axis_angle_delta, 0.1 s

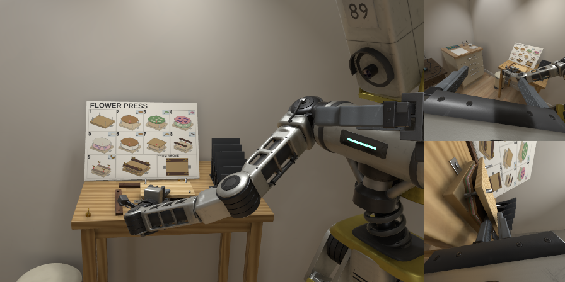R 327 -511 51, -69 -71 -8, -4 -8 100, 14. L 410 202 473, 32 -93 -20, -94 -29 -20, 110. Base. Camera 787 512 576, -49 -82 -29, -86 50 5

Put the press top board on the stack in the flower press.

right position: 0.1 0.3 0.0; rotation: -0.85 0.52 0.08 0.1; gripper: 2.3
left position: 0.0 0.0 0.0
base: 0.0 0.0 0.0
